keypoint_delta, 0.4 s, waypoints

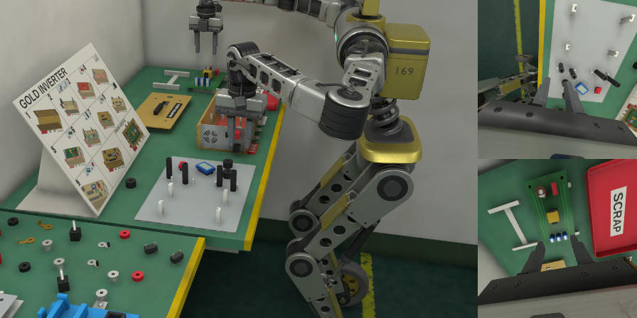R -99 572 1851, -1 100 0, 97 1 -22, 50. L 20 573 1139, -1 100 0, -96 -1 27, 29. Base. Camera 710, 2 48 88, 100 -3 0

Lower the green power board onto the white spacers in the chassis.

R504567535501501500501500500 L498501500501500500501499500 B499500500
